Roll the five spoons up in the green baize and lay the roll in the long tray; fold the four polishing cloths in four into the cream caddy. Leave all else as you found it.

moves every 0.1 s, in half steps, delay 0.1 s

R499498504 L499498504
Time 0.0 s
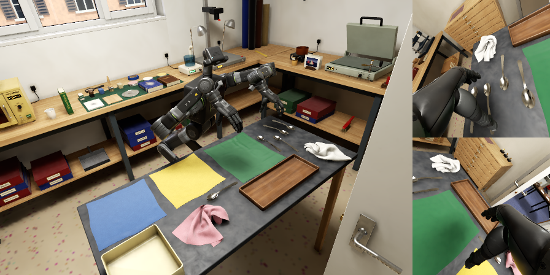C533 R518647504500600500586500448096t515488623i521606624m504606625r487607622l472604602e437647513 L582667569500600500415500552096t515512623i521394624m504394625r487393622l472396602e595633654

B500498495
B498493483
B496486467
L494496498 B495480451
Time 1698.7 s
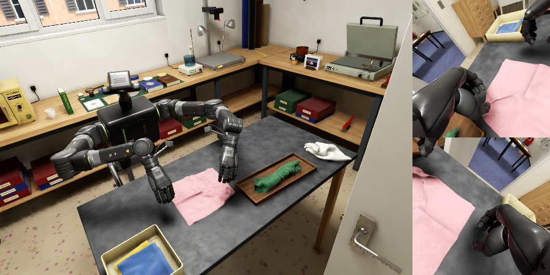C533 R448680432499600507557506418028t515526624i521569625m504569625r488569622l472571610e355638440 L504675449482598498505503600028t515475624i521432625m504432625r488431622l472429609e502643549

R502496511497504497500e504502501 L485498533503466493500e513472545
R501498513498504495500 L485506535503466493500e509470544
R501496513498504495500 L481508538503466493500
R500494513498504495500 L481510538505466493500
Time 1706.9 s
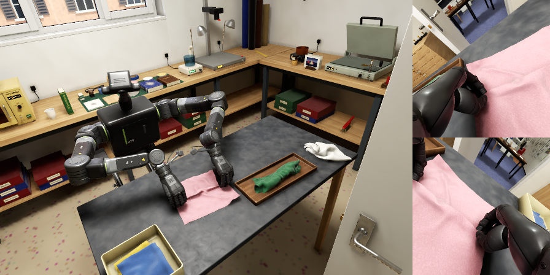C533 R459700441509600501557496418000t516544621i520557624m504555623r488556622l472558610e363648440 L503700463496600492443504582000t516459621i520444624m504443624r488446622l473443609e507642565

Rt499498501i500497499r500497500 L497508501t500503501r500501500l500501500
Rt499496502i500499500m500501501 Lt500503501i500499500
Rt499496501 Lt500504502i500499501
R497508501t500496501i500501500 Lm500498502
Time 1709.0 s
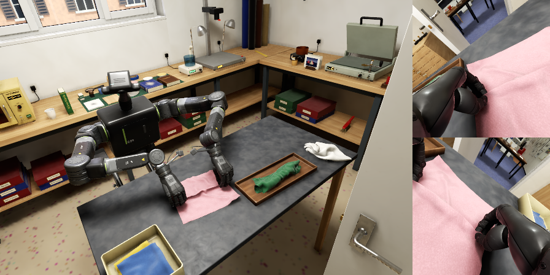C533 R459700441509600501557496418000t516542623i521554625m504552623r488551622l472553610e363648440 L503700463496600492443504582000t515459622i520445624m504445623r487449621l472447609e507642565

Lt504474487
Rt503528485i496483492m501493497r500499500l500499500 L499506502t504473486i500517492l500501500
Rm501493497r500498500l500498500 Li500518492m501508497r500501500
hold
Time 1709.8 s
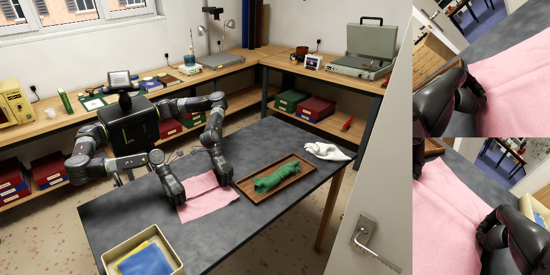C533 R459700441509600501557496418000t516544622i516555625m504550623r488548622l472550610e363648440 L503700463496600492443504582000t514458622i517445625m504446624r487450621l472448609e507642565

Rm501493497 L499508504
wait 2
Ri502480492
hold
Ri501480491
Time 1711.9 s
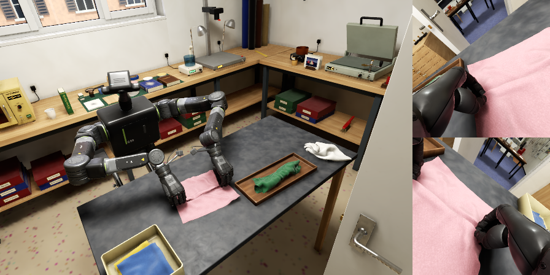C533 R459700441509600502557496418000t520545622i522555626m505545622r488547622l473549610e363648440 L503700463496600492443504582000t514458622i517445625m504447624r487450621l472448609e507642565

R499480502 L497480503l501501500
R497470503 L497472503502500501500
R495466502 L495466502t505472486
R496462500 L497462501
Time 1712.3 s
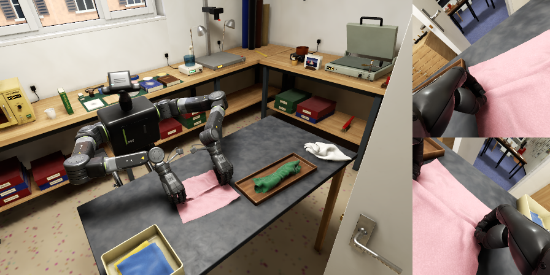C533 R459696441509600502557497418000t520546622i522555626m505546622r488547622l473549610e363645440 L503697463495600493442503582000t514458622i517445625m504447624r487450621l473449609e507640565

R496458500 L496458499
R496454500 L496454499i503519492m501509496r500501500
R496452500e499474504 L494450500e491476501
R496450500e498470506 L493450502i503520492
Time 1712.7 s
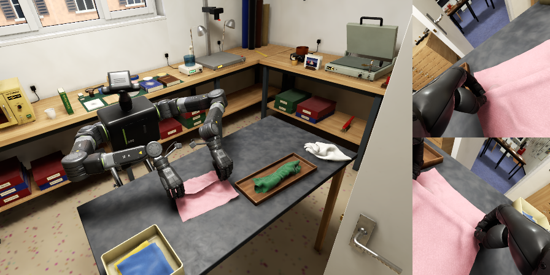C533 R458689441509600502557497418000t520546622i522555626m505546622r488547622l473549610e362643441 L503690463495600493442503582000t514458622i517444625m504446625r487450621l473449609e506638565

R493450502 L492450503
R490452503502498501500 L489452502499500502500t505472485l500501500
R485454501 L483454504t506471485
R481456499 L479454505
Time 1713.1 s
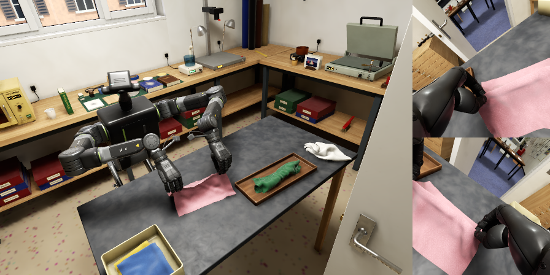C533 R457679442508600502558497418000t520546622i522555626m505546622r488547622l473549610e360637442 L501679464494600493442502582000t513458622i516445625m504447625r487451621l473449609e505633566

R478456500 L474454505502500501500
R476458502503500499500 L474458507m500509496r500501500
R476456502 L472458507
R475458503502500501500 L471458508
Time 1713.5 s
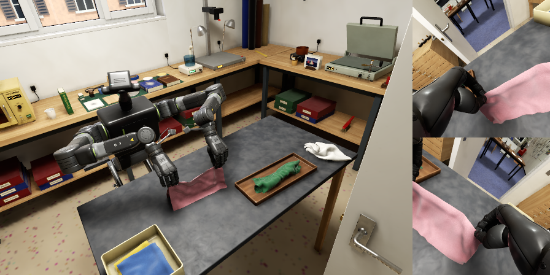C533 R454672441508600503558498419000t520546622i522555626m505546622r488547622l473549610e358634442 L498672465494600494442502582000t513458623i516445625m504447625r487451621l473450609e504630565

R473464505 L468464511501500503500i503520492
R467470507 L465470514e492480499
R462478509502500501500 L458478516i502521491m501509495l500501500e493482502
R457484512 L453482517500498500500t504470484m501510495r500501500e493482502
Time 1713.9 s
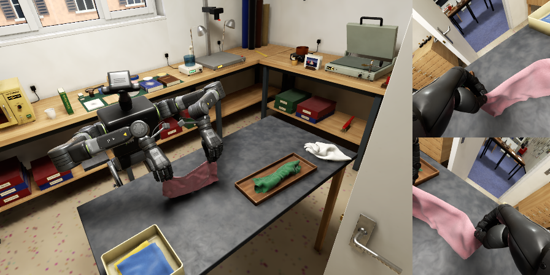C533 R448664442508600504558498419000t520546622i522556626m505546622r488547622l473549610e352631441 L491665467493600494442501582000t517458623i524446626m503447625r487452621l473450609e502625566

R455486513502498501500 L451486518e494484504
R455488513e460492498 L450486520
R454490515 L449490521501500503500i501522490
R454488515 L449488521
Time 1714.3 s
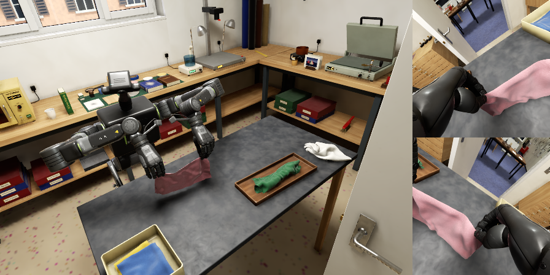C533 R440662445508600505559499419000t520546622i522556626m505546622r488547622l473549610e346630441 L483662470493600494441501581000t514458623i518444626m503448625r487453621l473451609e502623567

R454490515 L449490521
R455490513502500501500 L452490520502498501500
R456490514 L454490521
R458490514502498501500 L454490521
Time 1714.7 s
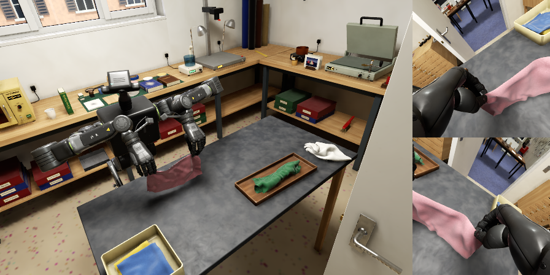C533 R431661447508600505559500419000t520546622i522556626m505546622r488547622l473549610e339630441 L473661474492599494441500581000t515458623i521445626m503448625r487453621l473451609e500620567

R464494516 L457494522
R467498520 L464498523
R471502519 L470502523
R475504521 L473504522
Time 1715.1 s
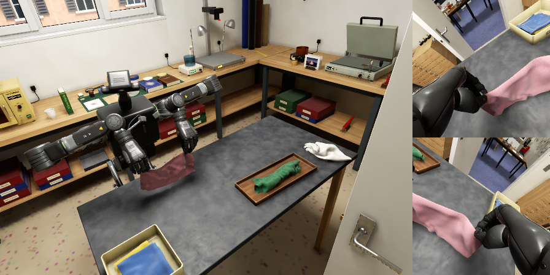C533 R424660450508600506559500420000t520546622i522556626m505546622r488547622l473549610e333630441 L465660478492600495441499580000t515458623i521445626m503448625r487453621l473451609e499618566

R475504521 L474504522
R475504521 L474502522e495490507
R475504521e478498502 L474502524
R476504519 L472504524
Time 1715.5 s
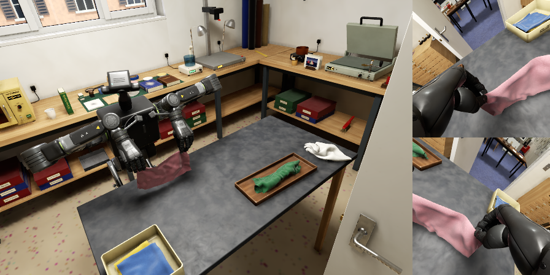C533 R419661454508600506559500420000t520546622i522556626m505546622r488547622l473549610e329631441 L460661482492600495441499580000t515458623i521445626m503448625r487453621l473451609e499617567

R478502519 L475504521
R481502516 L480504518
R487500512 L486502514
R493500508 L490500509
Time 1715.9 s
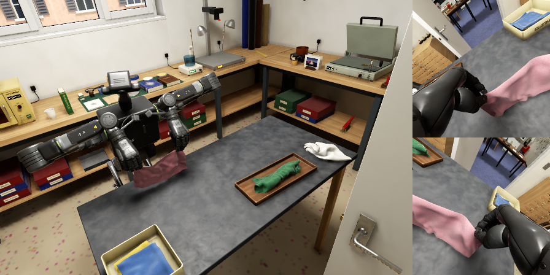C533 R415662457508600506559500420000t520546622i522556626m505546622r488547622l473549610e326630442 L455662486492600495441499580000t515458623i521445626m503448625r487453621l473451609e498616568

R496500505
L497498503
hold
hold
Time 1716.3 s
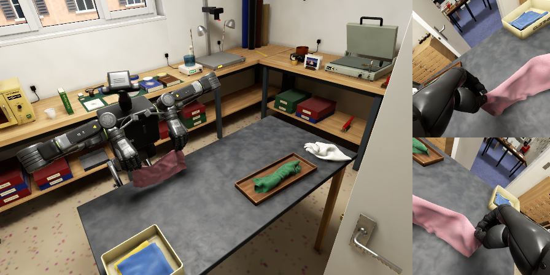C533 R414662458507600506559501420000t520546622i522556626m505546622r488547622l473549610e325631442 L454662487492600495441499580000t515458623i521445626m503448625r487453621l473451609e498615568

hold
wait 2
L501498503
hold
hold
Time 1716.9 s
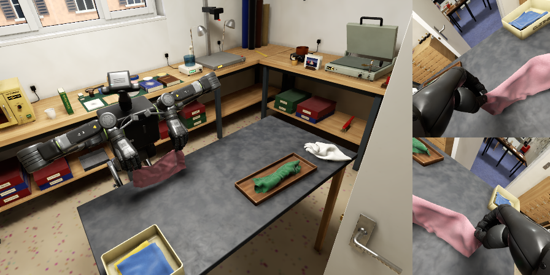C533 R414662458507600506559501420000t520546622i522556626m505546622r488547622l473549610e325631442 L454662487492600495441499581000t515458623i521445626m503448625r487453621l473451609e498615568

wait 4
R497498501 L501500503
hold
R496500500 L500502504
R496502500 L502502505
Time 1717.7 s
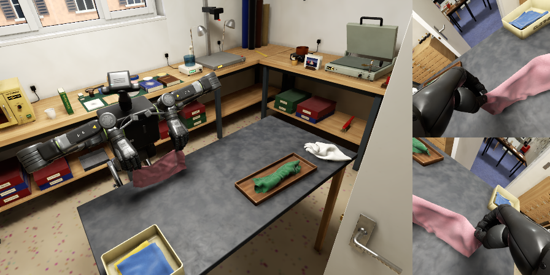C533 R414662458507600506559501420000t520546622i522556626m505546622r488547622l473549610e325631442 L454662487492600495441499581000t515458623i521445626m503448625r487453621l473451609e498616568

R494502498 L502502505501500498500
R494502498497500501500 L502500505
R494502498 L502500505
R496502500 L503502503
